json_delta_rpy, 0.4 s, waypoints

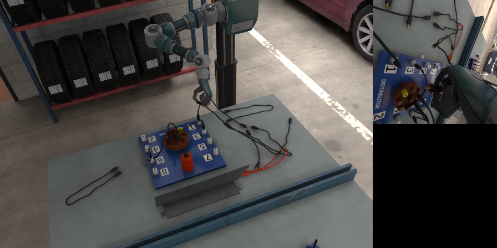R 460 -403 206, 16 -72 -68, 61 61 -50, 2, tips 13 36 105, 20 60 107, 7 45 62, -10 43 56, -22 42 51. Base. Camera 1709 -775 1283, -71 17 -68, 32 94 -9

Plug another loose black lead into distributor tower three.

{"arm": {"position": {"x": 13.3, "y": -11.2, "z": 2.7}, "rotation": {"roll": -3.6, "pitch": -11.0, "yaw": -13.2}, "grip": 0.00, "thumb": {"thumb_x": 6.6, "thumb_y": 16.2, "thumb_z": -9.2}, "index": {"index_x": 1.5, "index_y": -15.7, "index_z": -9.6}, "middle": {"middle_x": 0.0, "middle_y": -0.8, "middle_z": 0.6}, "ring": {"ring_x": -0.3, "ring_y": -0.5, "ring_z": -0.2}, "little": {"little_x": 0.7, "little_y": -0.8, "little_z": 0.7}}, "base": {"forward": 0.1, "left": -0.2, "turn_left": 0.0}}
